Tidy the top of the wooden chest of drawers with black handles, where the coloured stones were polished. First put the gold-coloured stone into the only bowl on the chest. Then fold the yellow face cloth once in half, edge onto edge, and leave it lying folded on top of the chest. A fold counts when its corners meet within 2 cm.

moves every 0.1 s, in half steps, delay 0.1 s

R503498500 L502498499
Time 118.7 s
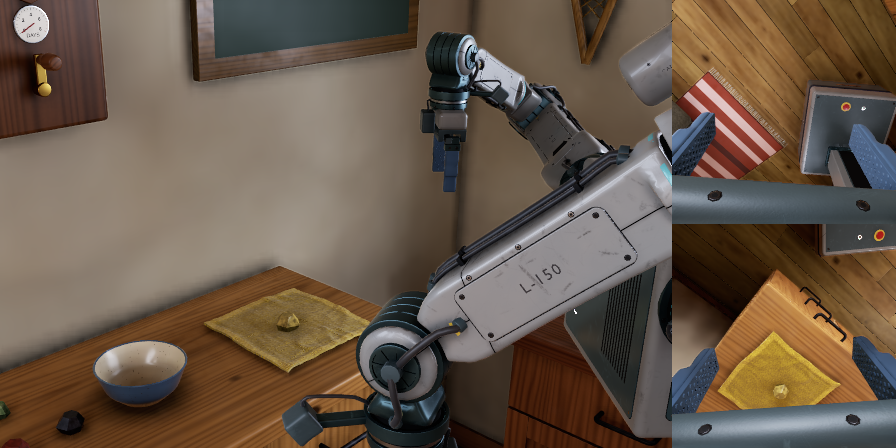C520 R550607587500600500505500400110e603589650 L519635389500600500495500600110e585522366

R503494500e500496500 L502494499
R503484500e500486500 L502484499e498486501
R503470500e500470500 L502470499e498472501
R503452498e522426496 L504452499e501456502
R503436498e541384492 L504438499e504444502
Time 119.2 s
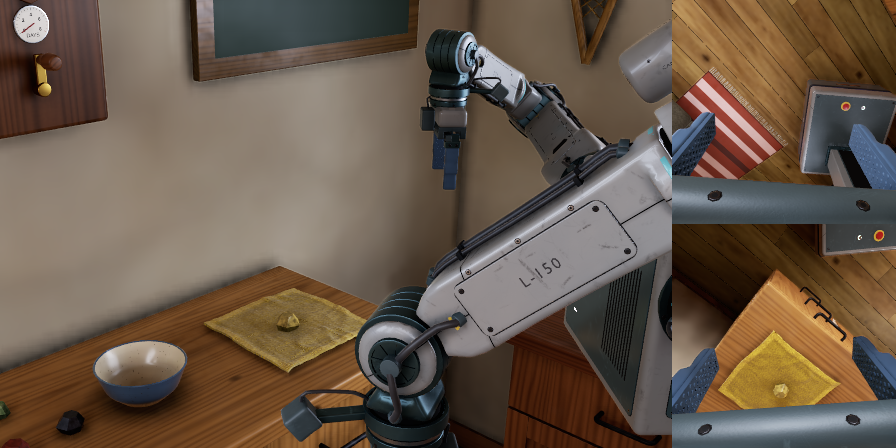C520 R550604587500600500505500400110e604585650 L519632389500600500495500600110e585518367

R503430498e546370488 L504430499e504438502
R504432499e527398493 L503434498e501438502
R503438498e510424497 L502438499e500442503
R500442500e502440499 L500442500e497444502
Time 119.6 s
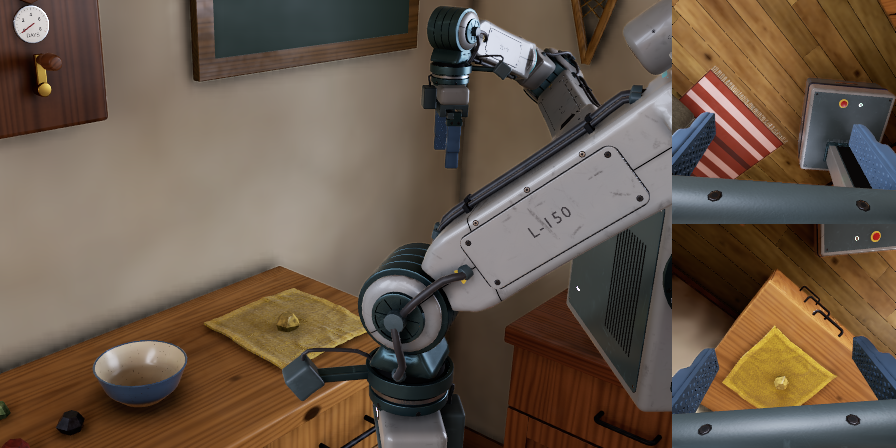C520 R550593587500600500505500400110e609567648 L519621389500600500495500600110e586509367

R500442500e502442499 L500442500e498444501
R501440502e504434499 L500440500e498442501
R504440499e500442500 L503442498e498444501
R504440499e500444500 L503442498e498444501
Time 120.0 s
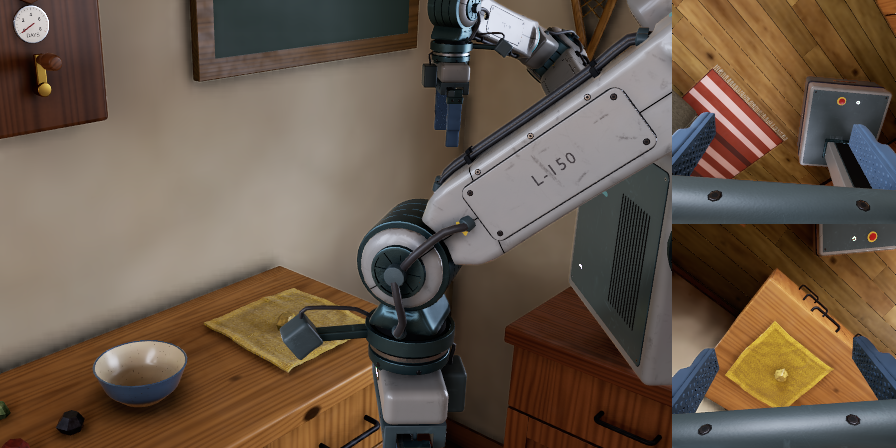C520 R549585587500600500505500400110e610558648 L519613389500600500495500600110e586500367

R503442498e500444500 L503442498e498444501
R502444499e497448500 L502444499e497444500
R502448499e484470505 L502448499e494446499
R503458500e447526512 L503458500e489450498
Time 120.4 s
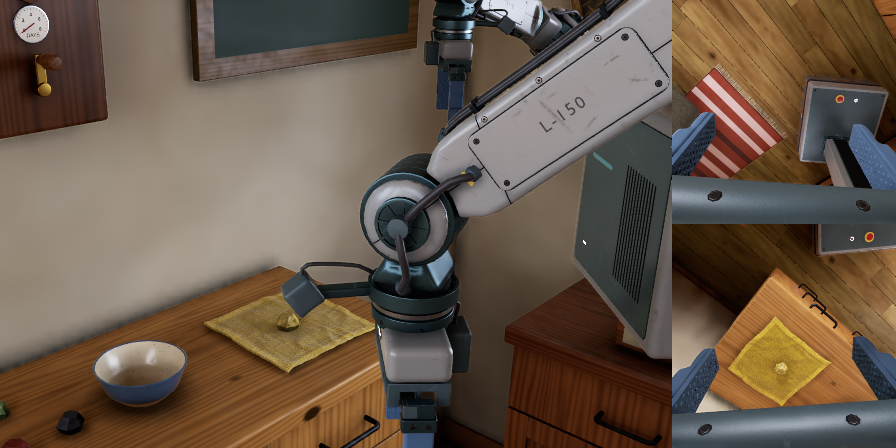C520 R550575587500600500505500400110e609550648 L519603389500600500495500600110e586491367

Re451534511 L503474500e492466499
Re464530505
hold
R504496499
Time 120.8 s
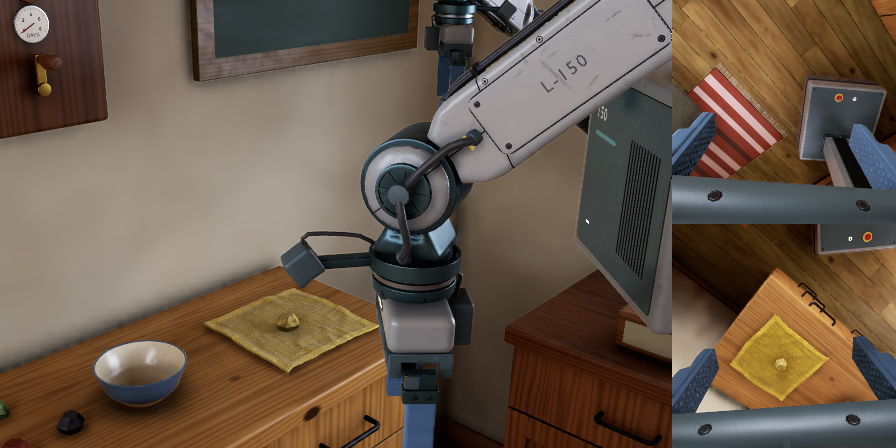C520 R549572587500600500505500400110e603555650 L519600389500600500495500600110e585487366

Re502498499
hold
hold
R501498502
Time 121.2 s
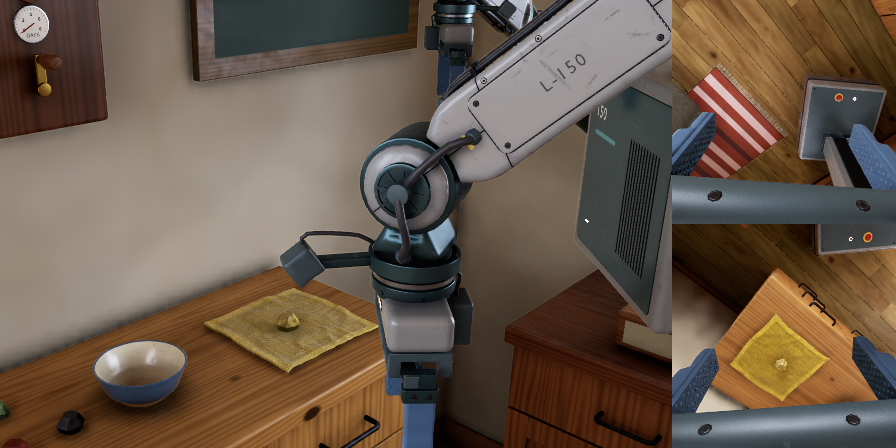C520 R550572587500600500505500400110e603554650 L519600389500600500495500600110e585487366

R494500502498502501500
R481500504495506504500
R462502506492514506500e478526501
R441506511489522508500e470538500
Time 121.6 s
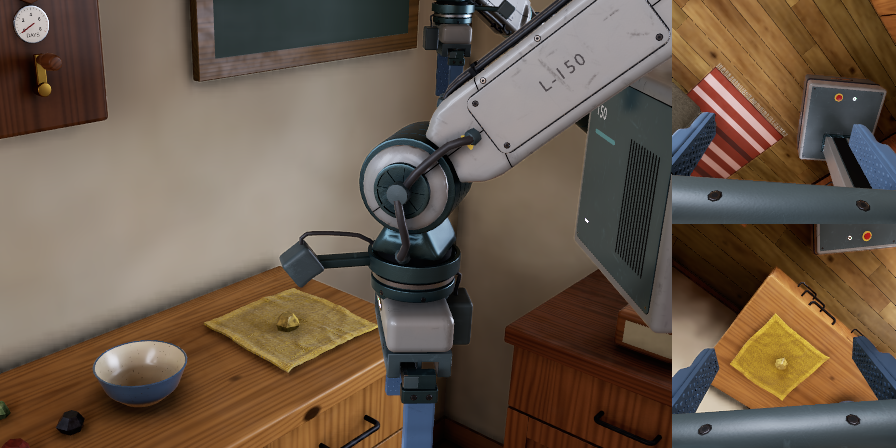C520 R548572588499600499504499400110e601557650 L519600389500600500495500600110e585487366

R419512515483530510500e460552500
R399520522480538510500e446576498
R381530528476546511500e436592490
R368544533474554509500e428606484
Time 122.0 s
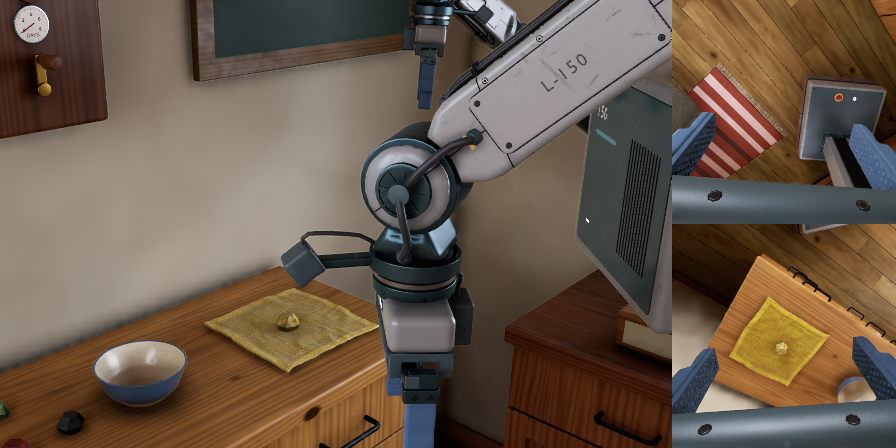C520 R532575591492599489484488402110e593567649 L519600389500600500495500600110e585487366

R360562536472562506500
R354582538470568500500
R355604540471572494500
R361628538472574489500
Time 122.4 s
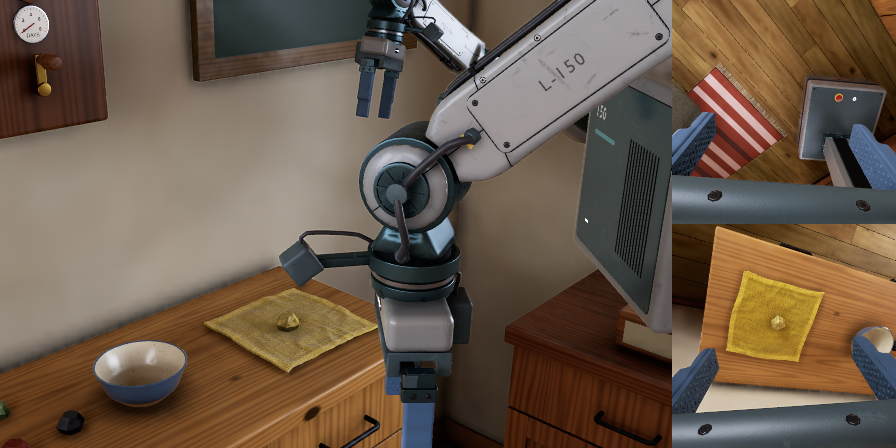C520 R509587597486596477452473417110e582586645 L519600389500600500495500600110e585487366

R371652534474576482500
R386670527478576477500
R403686520479574471500
R423694507483570468500
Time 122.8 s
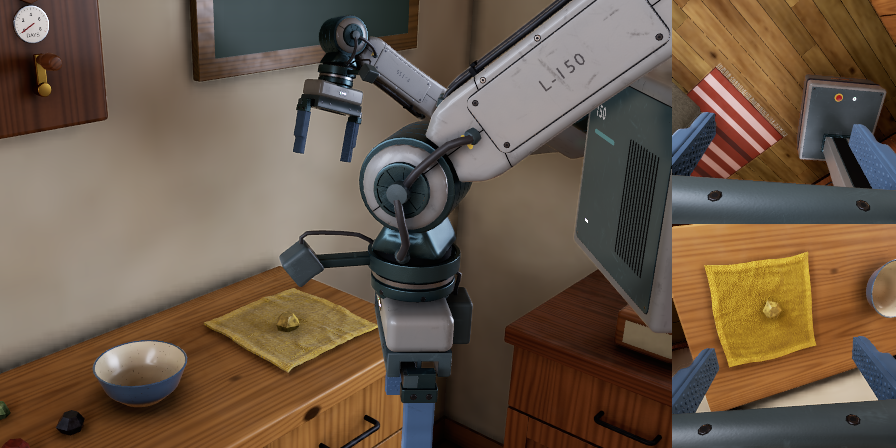C520 R492608601486594470424470443110e573608634 L519600389500600500495500600110e585487366

R443696497487564465500
R462690486492556466500
R477676479495550466500
R491656474497542470500
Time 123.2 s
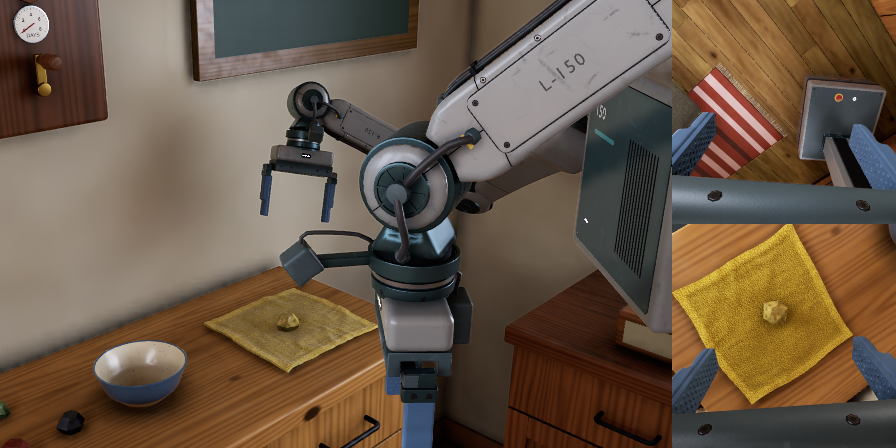C520 R482639601493594466405483475110e569626621 L519600389500600500495500600110e585487366

R499628476498534474500
R505598479500524480500
R505566484499516486500
R506536491
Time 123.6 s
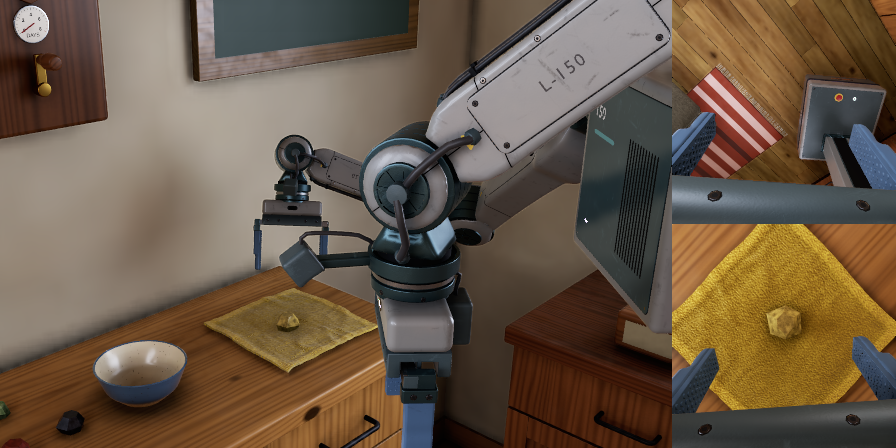C520 R481661597501594466400498494110e568634612 L519600389500600500495500600110e585487366

R504514495
hold
hold
hold
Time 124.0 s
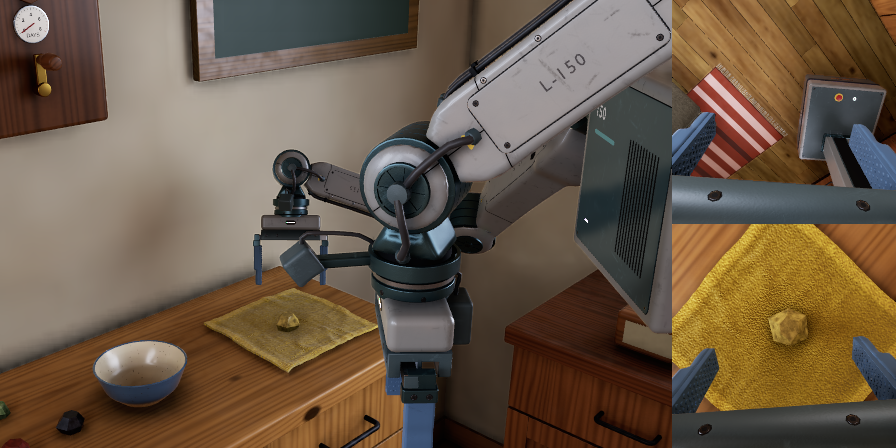C520 R481663597501594465400500495110e568635611 L519600389500600500495500600110e585487366

hold
hold
R504496499
R504494499
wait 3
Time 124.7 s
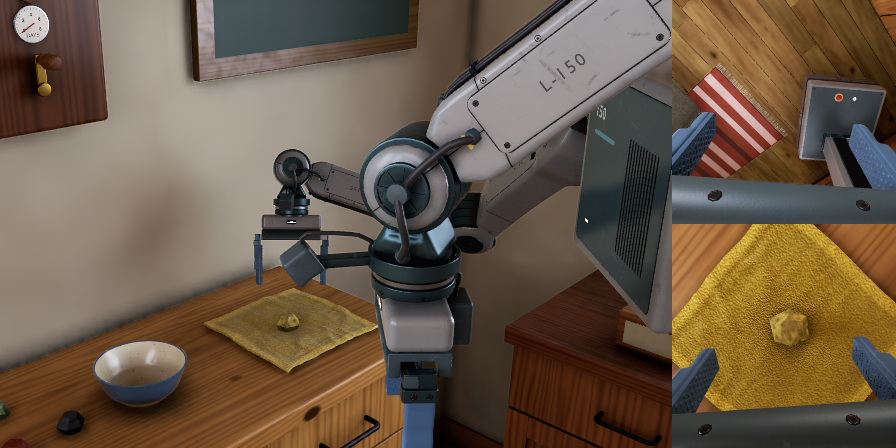C520 R482663597501594465400500495110e568635611 L519600389500600500495500600110e585487366

R498518494502500499463
R496540488
R494562482
R495572479
R496572478
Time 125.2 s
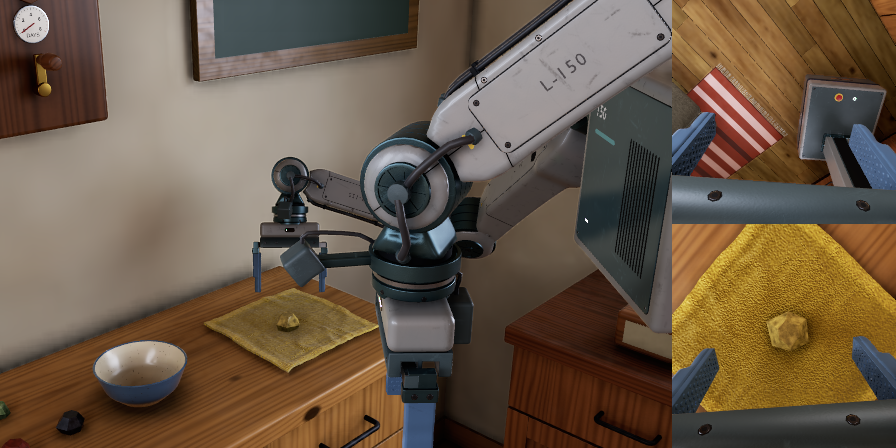C520 R481671594502594466400501495084e568638607 L519600389500600500495500600110e585487366

R499566478
R503556480
R502546483
R503530488
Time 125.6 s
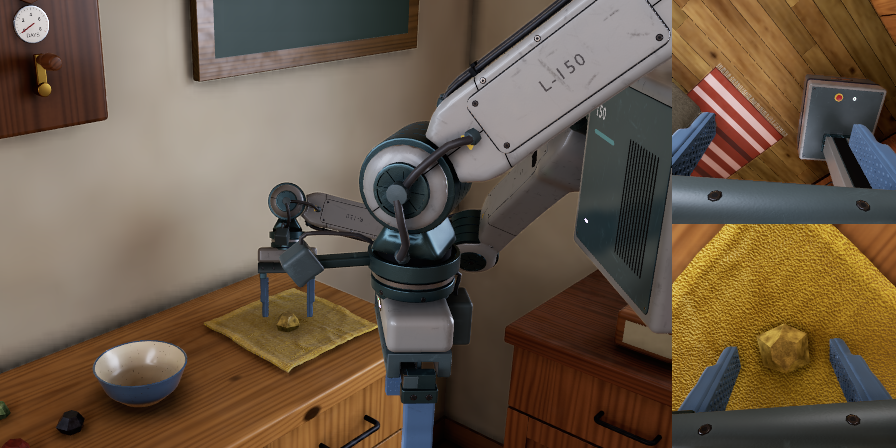C520 R480680592502594466400501495073e569642603 L519600389500600500495500600110e585487366

hold
hold
hold
hold
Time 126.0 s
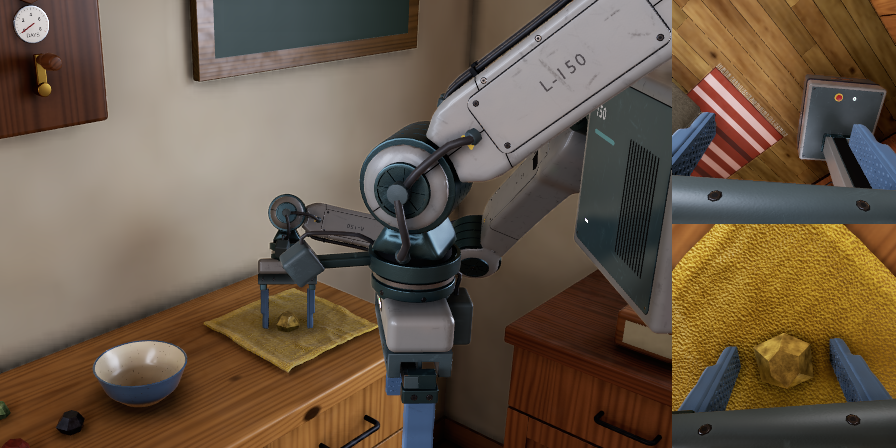C520 R480683590502594466400500495073e569643602 L519600389500600500495500600110e585487366

hold
hold
R502500499
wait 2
R503498500
R503494500498500501490
R503494500498500501490
R502494499500500500490
R502496499
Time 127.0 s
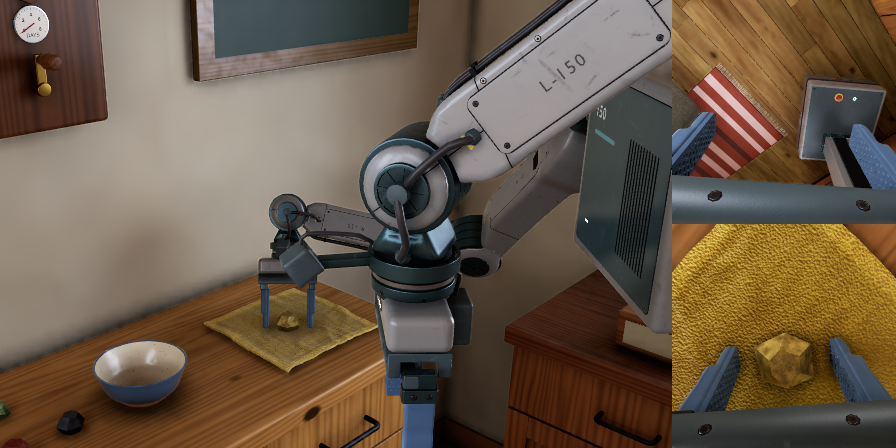C520 R481682590502594466400500495063e569643602 L519600389500600500495500600110e585487366

R502496499500500500490
R501498502500500500490
R501498502500500500490
hold
R502496499500500500490
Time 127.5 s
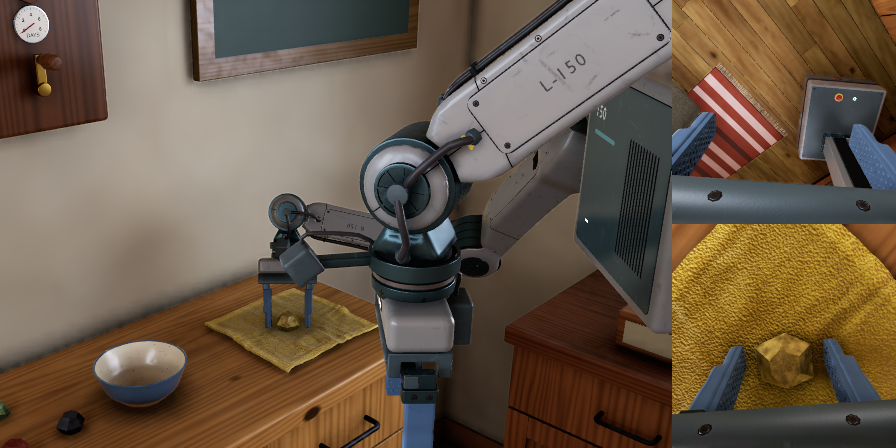C520 R480682591502594466400500495053e569643602 L519600389500600500495500600110e585487366

R502496499500500500490
R502496499500500500490
R502498499500500500490
R503498500501500502490
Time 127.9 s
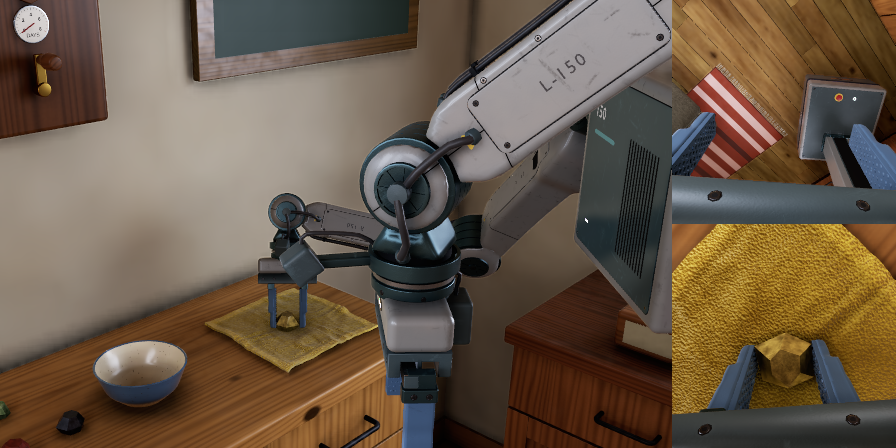C520 R480682590502594466400501495043e569643602 L519600389500600500495500600110e585487366

R503498500501500502490
R502494499
R495474494498500501500
R488448484498502501500
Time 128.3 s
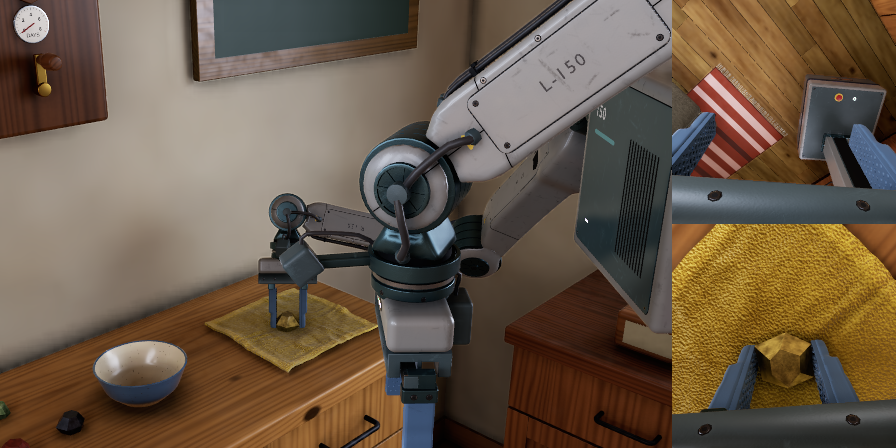C520 R480682590502594466400500495043e569643602 L519600389500600500495500600110e585487366

R474420472498504504500
R462404459496504505500
R446406441496506505500
R432418426496508505500
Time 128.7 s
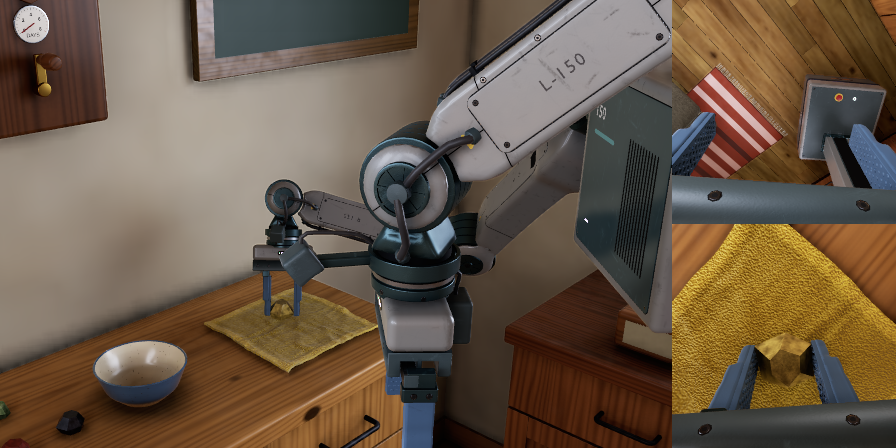C520 R476671586499594465400498497043e563641600 L519600389500600500495500600110e585487366

R419444411498508504500
R410464405500510503500
R405480399500510500500
R404486397500510500500
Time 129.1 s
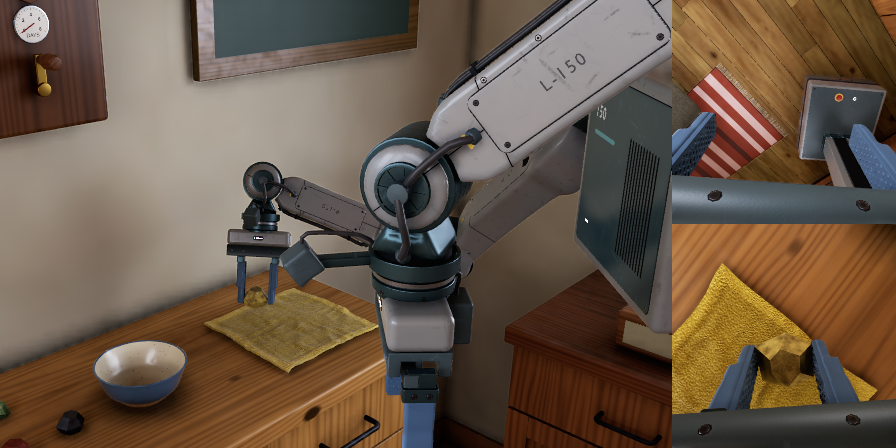C520 R463662573496593464400496502043e549640586 L519600389500600500495500600110e585487366

R404488397502508499500
R404490397502508499500
R405490399502508499500
R407490397502508499500
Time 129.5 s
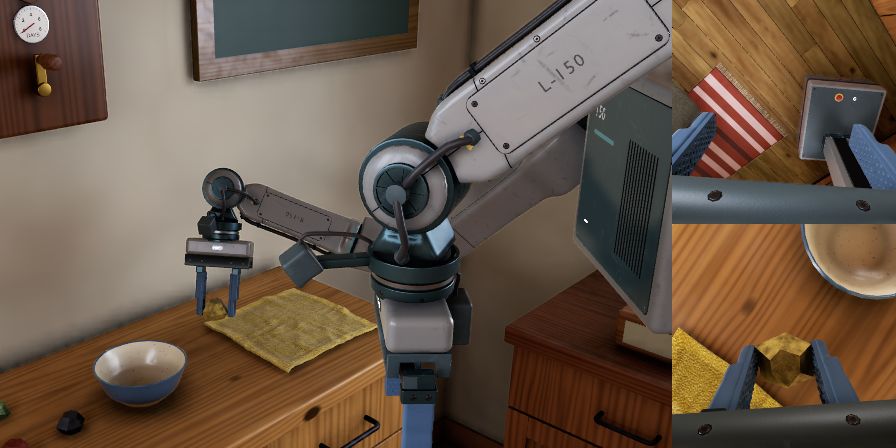C520 R447661556496593465400498507043e535635569 L519600389500600500495500600110e585487366

R408490399502508499500
R411490404502508496500
R424492417
R440492435502506499500
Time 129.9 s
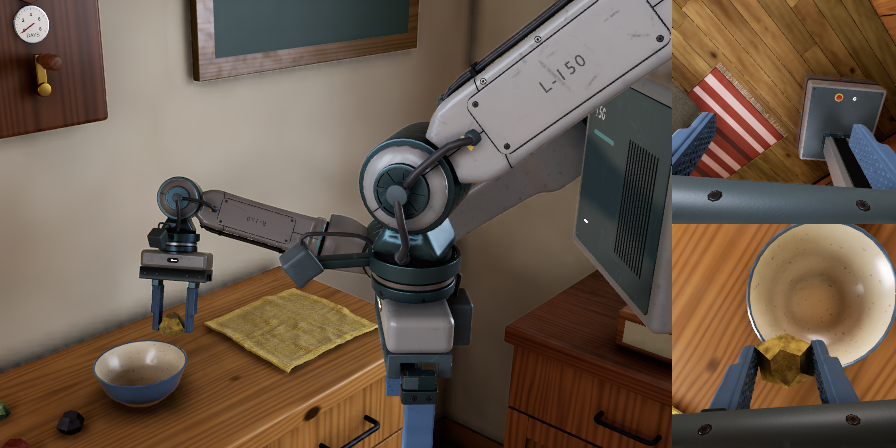C520 R432660540496594466401500511043e523623556 L519600389500600500495500600110e585487366

R463494460
R484494482 L504496502
hold
hold
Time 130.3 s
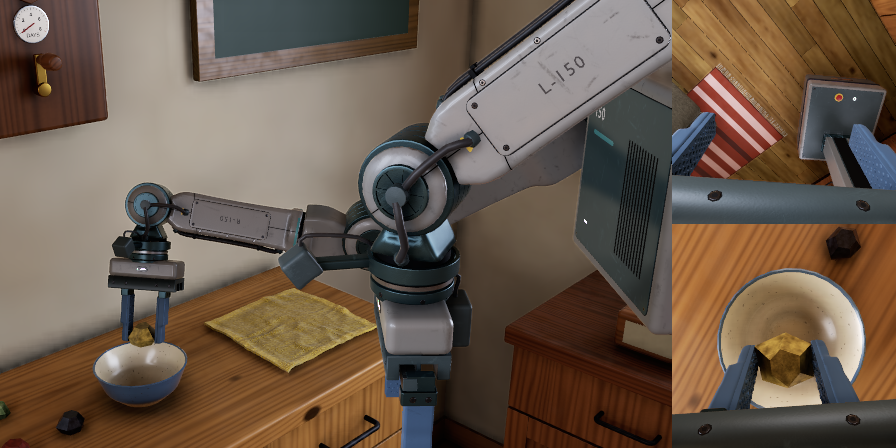C520 R426660533496594466401500513043e519618552 L519600389500600500495500600110e585487366

hold
hold
hold
hold
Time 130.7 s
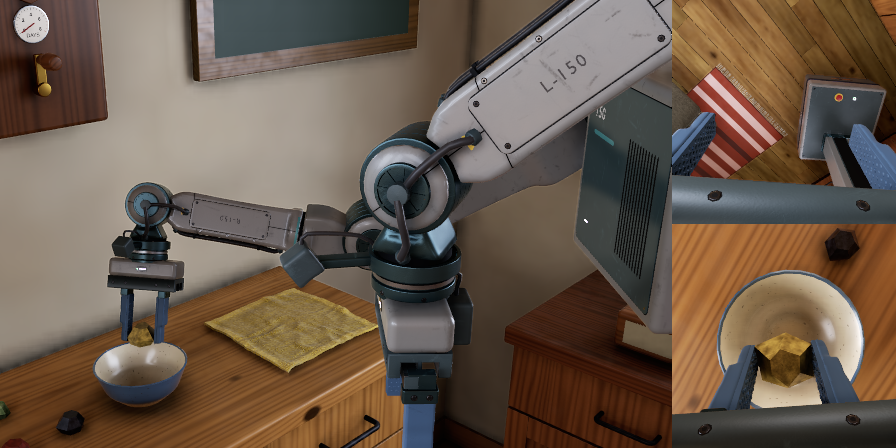C520 R426660534496594466401500513043e519618552 L519600389500600500495500600110e585487366

R501496504
hold
hold
hold
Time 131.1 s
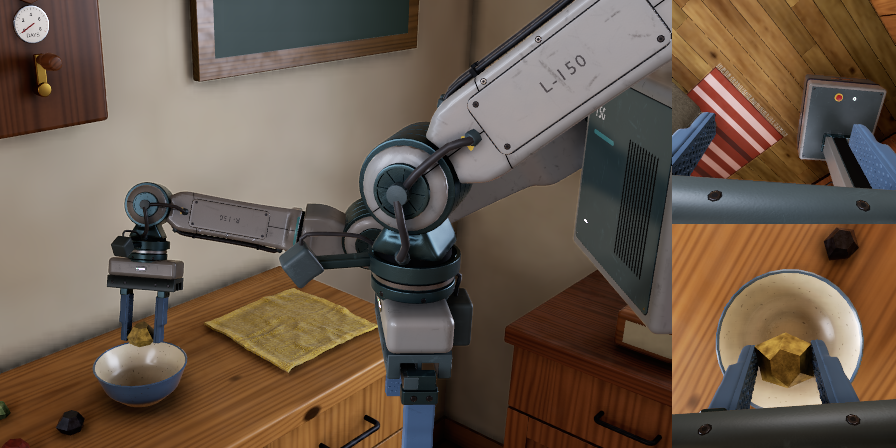C520 R426660534496594466401500513043e519618552 L519600389500600500495500600110e585487366

R504496502
hold
hold
R503518500
R503542500
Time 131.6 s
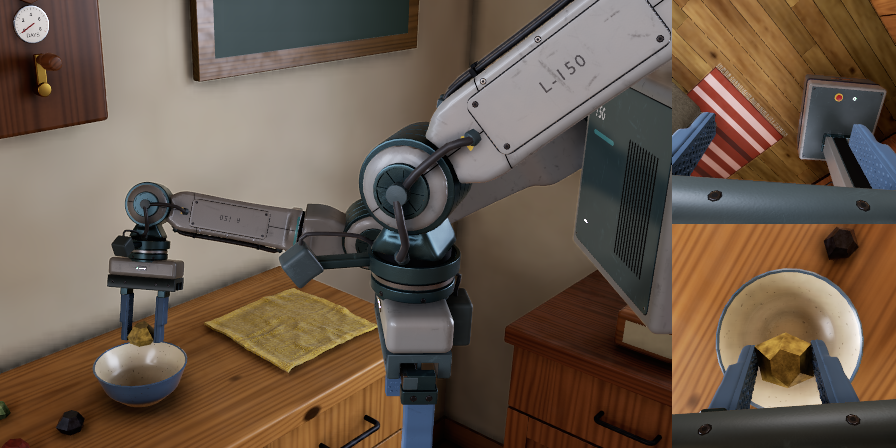C520 R426660534495594466401500513043e519618552 L519600389500600500495500600110e585487366

R502570499
R502582499
R502580499
R503570500
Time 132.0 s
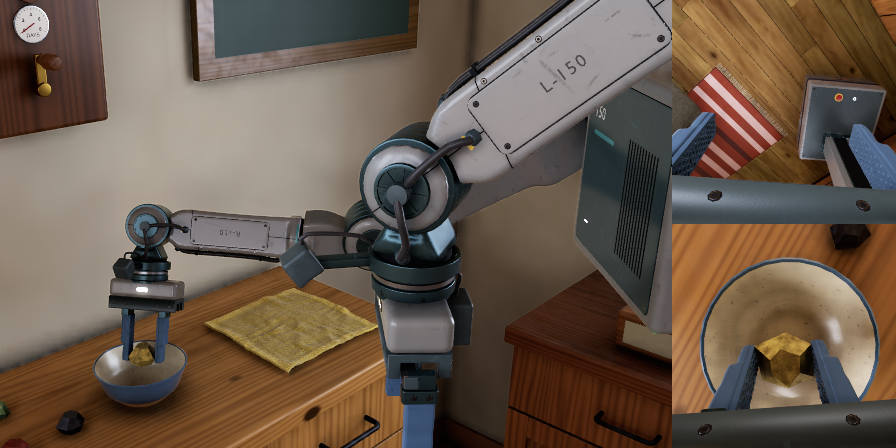C520 R426672534496594466401500513043e519618551 L519600389500600500495500600110e585487366

R503556500
R504544499500500500510
R504526499500500500509
hold
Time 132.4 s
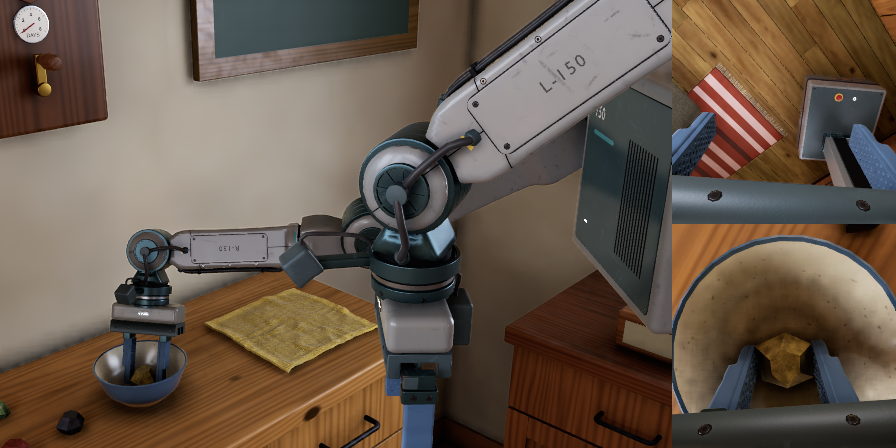C520 R426681533496594466401500513051e518617551 L519600389500600500495500600110e585487366

R504502502
hold
hold
hold
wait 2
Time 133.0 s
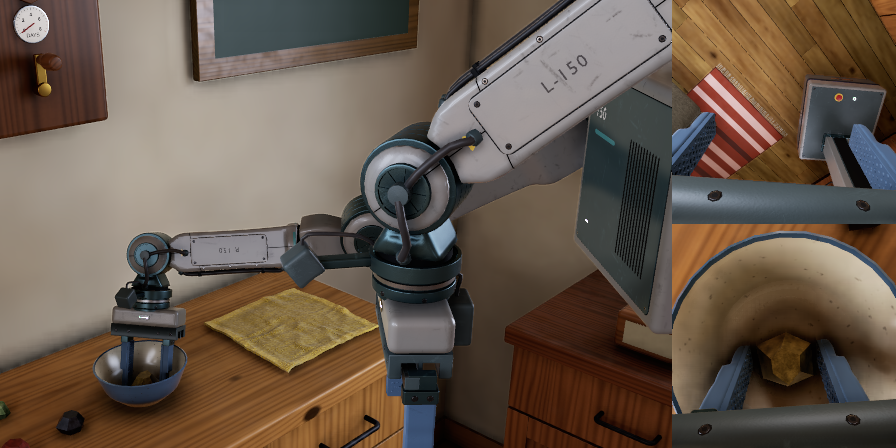C520 R426681533496594466401500513052e518616551 L519600389500600500495500600110e585487366

R504474502
R502446503
R502410503
R506390511500502500500
R518400541504512499500
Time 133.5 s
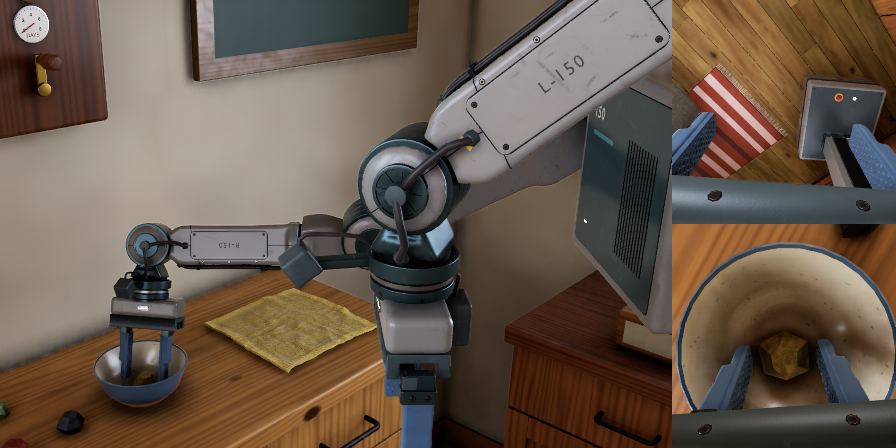C520 R425673534496594466401500513052e519618552 L518600389500600500495500600110e585487366

R528426579508524497500
R539460613511536494500
R543484632511540494474
R546502640512544493500
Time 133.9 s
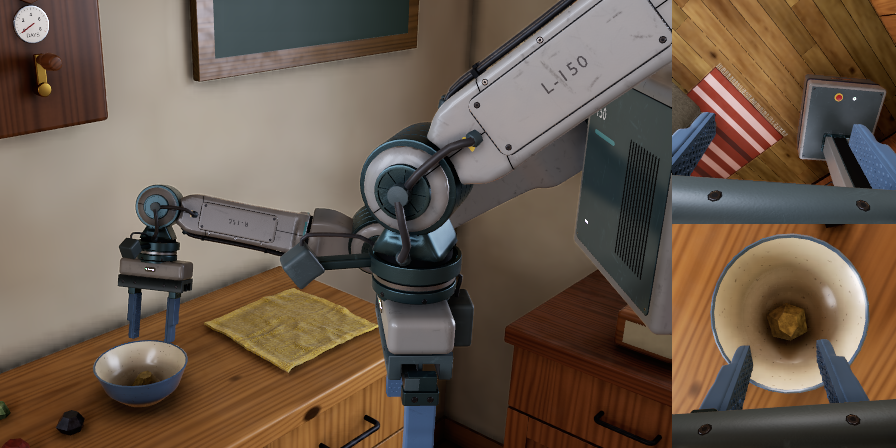C520 R430662548493596472404501529052e524624559 L519600389500600500495500600110e585487366

R548514641512544493500
R546524640512544493500
R545532638512542493500
R544536634512542493500
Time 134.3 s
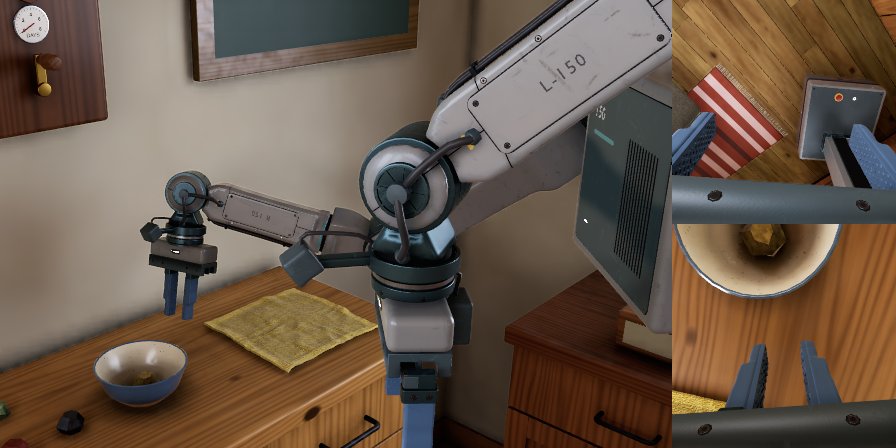C520 R436664567491597479412502548026e531630572 L519600389500600500495500600110e585487366

R543538628512540493500
R538534611511534494500
R530526587509528496500
R521516555506518498500
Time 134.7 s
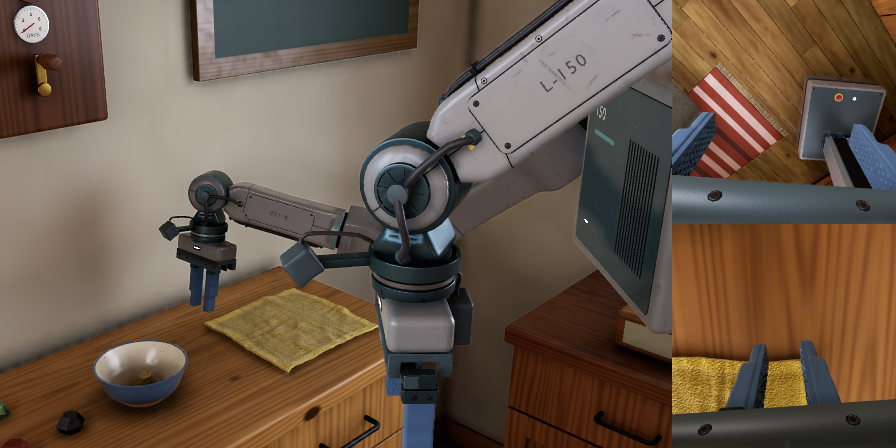C520 R443671589491599488426501567026e537632581 L519600389500600500495500600110e585487366

hold
R504500509
hold
hold
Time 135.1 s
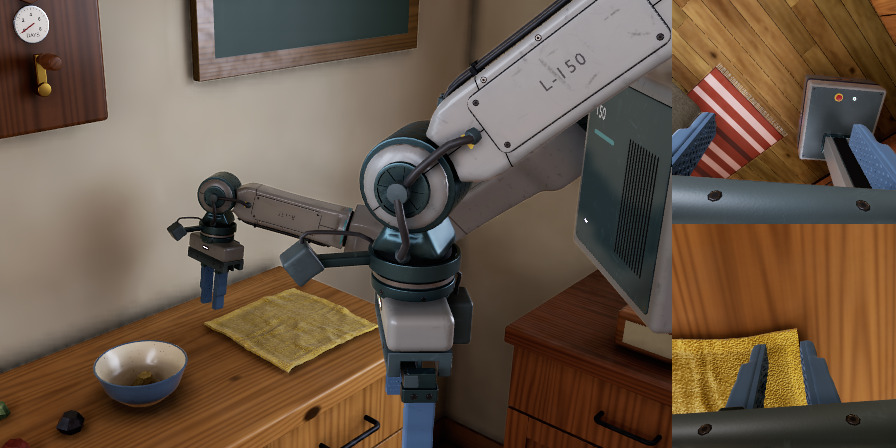C520 R444672592491599490429500570026e538632583 L519600389500600500495500600110e585487366

hold
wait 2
R503498498
hold
hold
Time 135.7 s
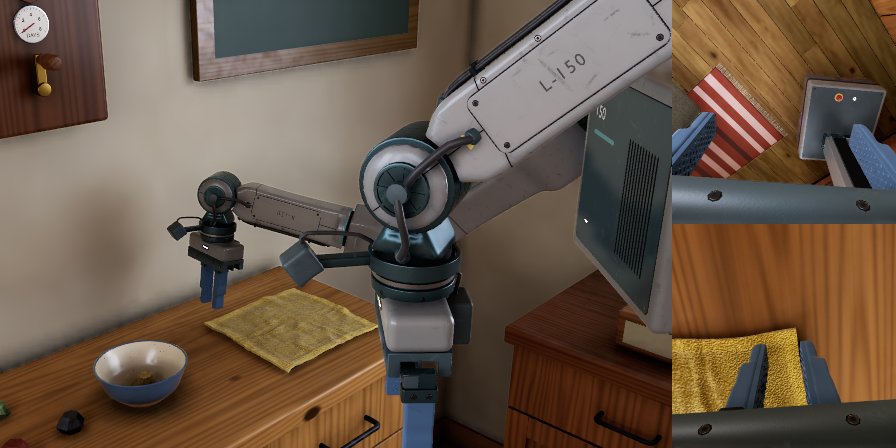C520 R444672592491599490429500570026e538632583 L519600389500600500495500600110e585487366

hold
hold
R506514501500490500500
R507532500500482500500
R510546500500478500500
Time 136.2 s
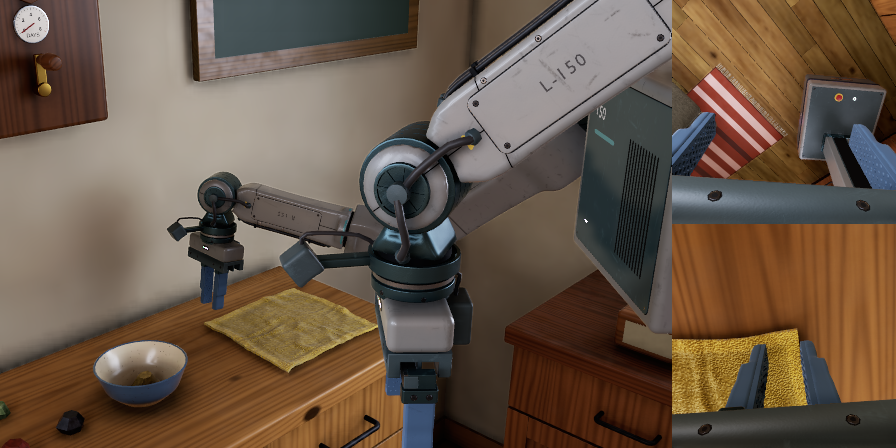C520 R444673592491599490427500568026e538632583 L519600389500600500495500600110e585487366

R509550498500480500500
R507544500
R504536499
R503522500
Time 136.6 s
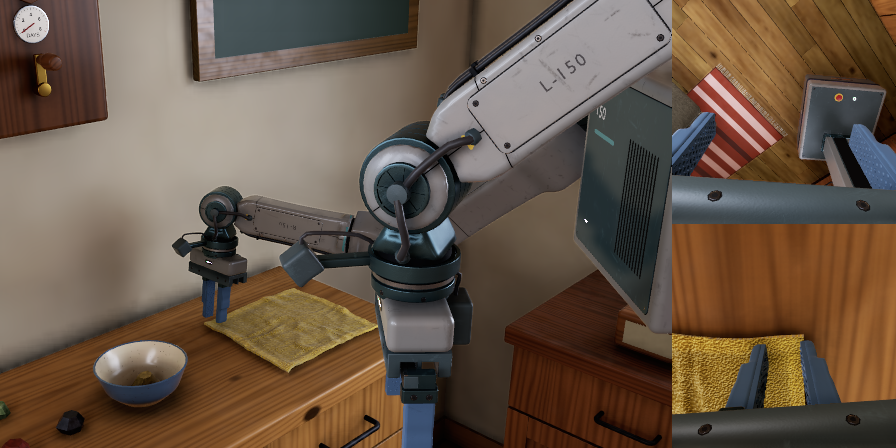C520 R445681592492599489421500561026e539634582 L519600389500600500495500600110e585487366

hold
hold
R503500500
hold
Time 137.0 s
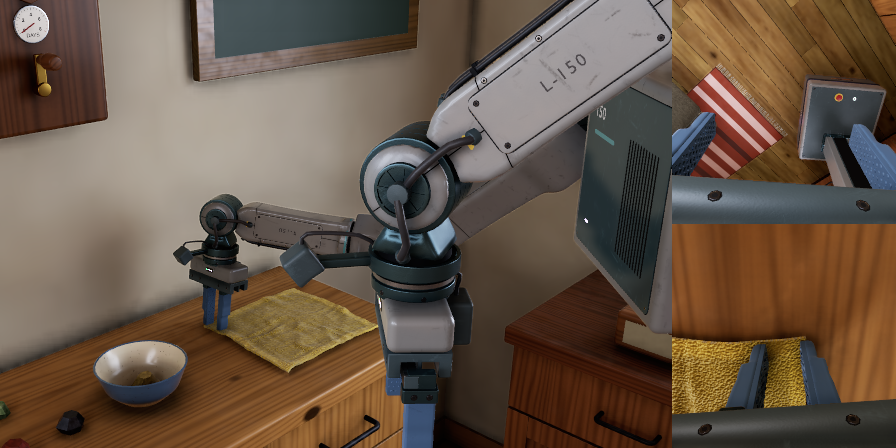C520 R445683592492599489420500560026e539634582 L519600389500600500495500600110e585487366

hold
R502500499500498500496
hold
hold
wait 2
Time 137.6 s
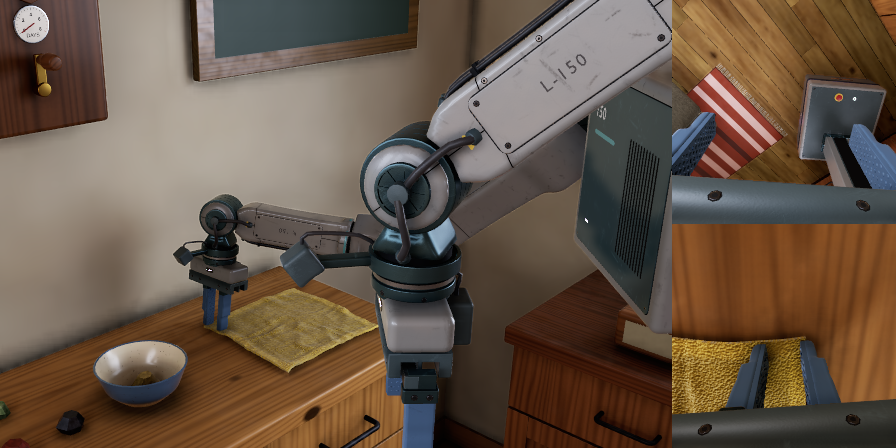C520 R445683592492599489420500560022e539634582 L519600389500600500495500600110e585487366

R503498500500500500496
hold
R501500502500500500496
R501500502
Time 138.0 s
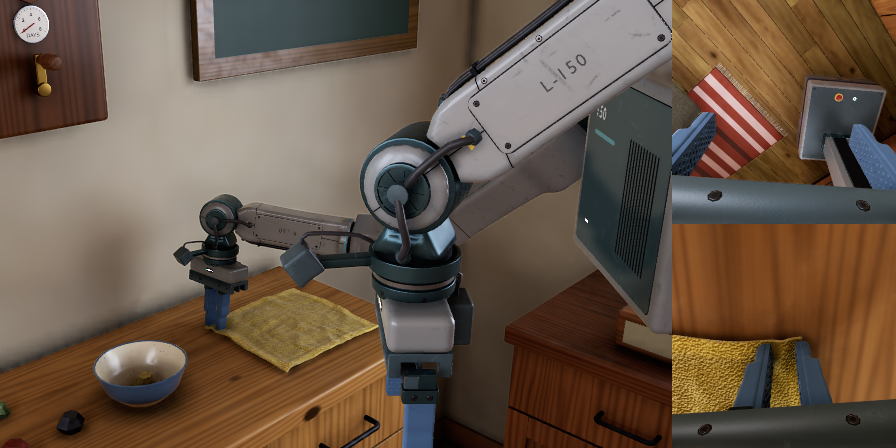C520 R445683592492599489420500560014e539634582 L519600389500600500495500600110e585487366

R501500502498500501496
hold
R501500502500500500497
hold
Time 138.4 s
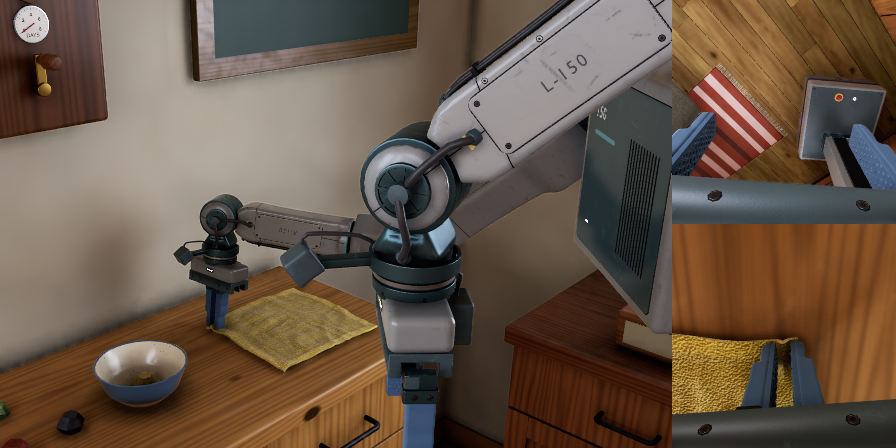C520 R445683592492599488420500560006e539634582 L519600389500600500495500600110e585487366

R502500499501500502497
hold
hold
hold
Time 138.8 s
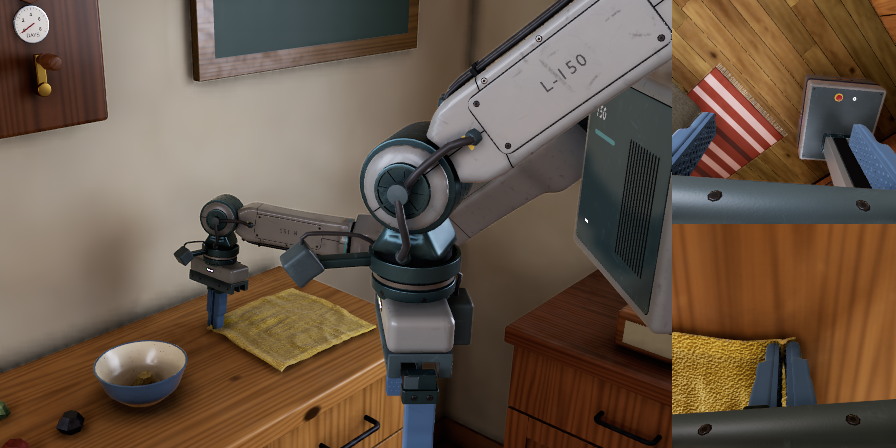C520 R445683592491599489420500560003e539634582 L519600389500600500495500600110e585487366

hold
R508478494500502500506
R514454485498502501500
R525428474497504502500
R534416462495504504500
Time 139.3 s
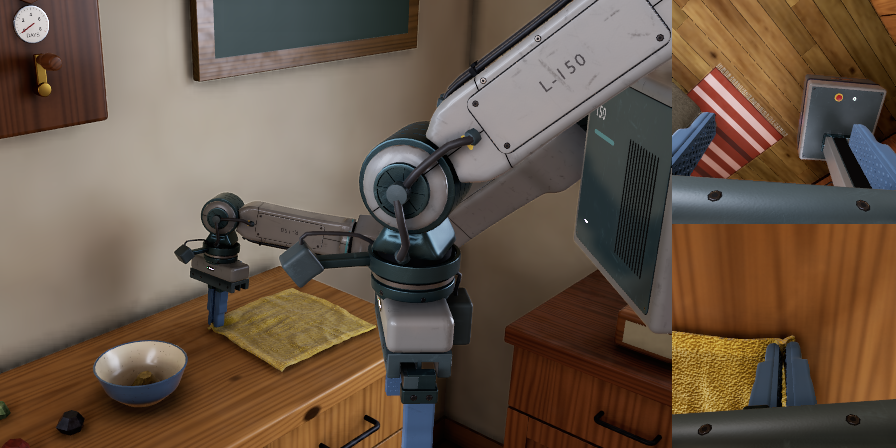C520 R447678590491599489420499561004e541635583 L518600389500600500495500600110e585487366

R544412452495506504500
R551418445494506505500
R557432436492508506500
R565450430491510504500
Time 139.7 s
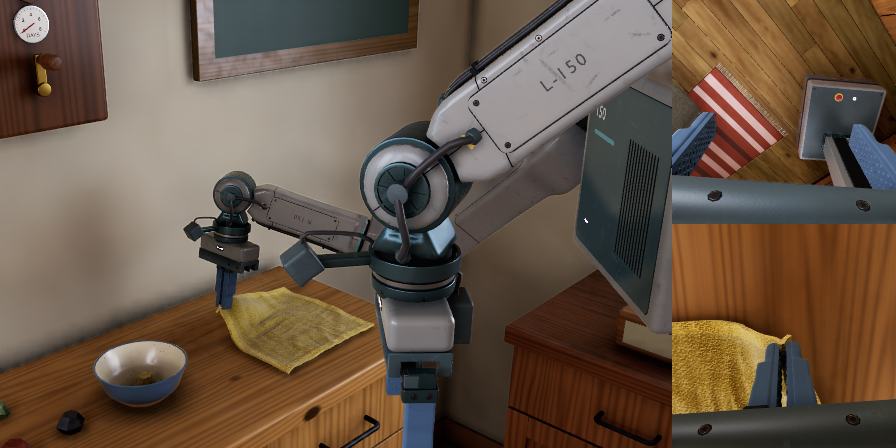C520 R454665582487598486423499563004e547640584 L519600389500600500495500600110e585487366

R568478424489510506500
R568504424489510506500
R565532427492510506500
R560550433492508506500
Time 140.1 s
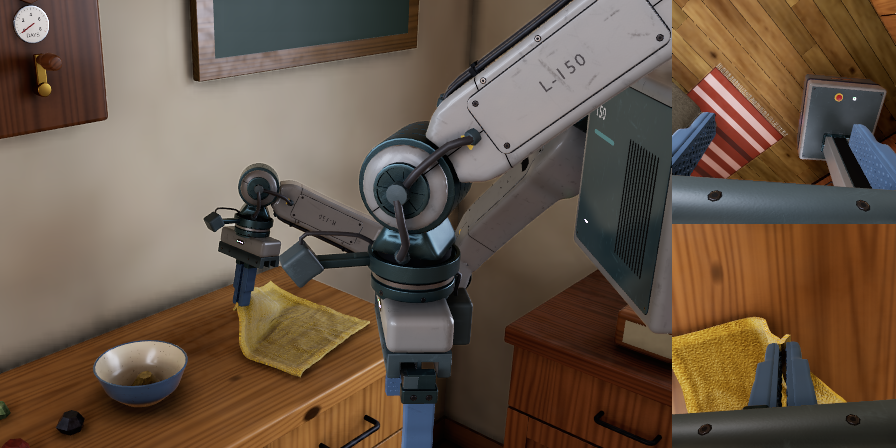C520 R464664570483597482426500568004e557647582 L519600389500600500495500600110e585487366

R548558444494506505500
R539554459
R525536474
R513518488498502501500
